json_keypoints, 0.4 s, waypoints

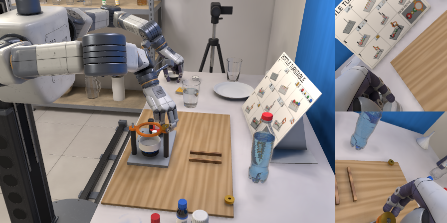R 494 -70 144, 2 3 -100, 71 -71 -1, 25, tips 17 26 124, 24 65 125, 6 66 125, -10 43 56, -22 42 51. L 470 309 152, 0 0 -100, -99 14 0, 14, tips 15 -26 124, 15 -68 126, 6 -43 74, -9 -40 66, -21 -39 59. Camera 632 -1004 689, -13 88 -46, 99 14 0
{"right": {"points": [491.1, -74.1, 263.4, 478.0, -54.1, 143.7, 509.9, -86.1, 143.4], "thumb": [16.8, 25.7, 124.3], "index": [23.9, 65.1, 125.3], "middle": [6.0, 66.5, 125.3], "ring": [-10.4, 43.2, 55.7], "little": [-21.9, 41.6, 50.8]}, "left": {"points": [469.3, 308.9, 272.2, 452.8, 311.1, 152.1, 486.6, 306.2, 152.3], "thumb": [15.0, -26.3, 123.9], "index": [14.9, -67.8, 125.5], "middle": [6.4, -43.2, 73.9], "ring": [-9.5, -40.3, 66.0], "little": [-21.4, -38.7, 59.3]}}

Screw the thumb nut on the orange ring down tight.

{"right": {"points": [495.9, -75.8, 263.3, 466.3, -75.5, 143.7, 521.1, -66.1, 143.1], "thumb": [15.1, 21.7, 124.4], "index": [23.9, 72.2, 125.3], "middle": [6.0, 71.5, 125.4], "ring": [-10.3, 40.4, 62.0], "little": [-21.4, 39.5, 55.4]}, "left": {"points": [469.2, 308.5, 272.6, 452.5, 310.7, 152.6, 486.6, 305.9, 152.7], "thumb": [15.1, -27.0, 123.9], "index": [14.7, -67.5, 125.5], "middle": [6.3, -43.4, 73.3], "ring": [-9.5, -40.1, 65.7], "little": [-21.3, -38.7, 59.4]}}
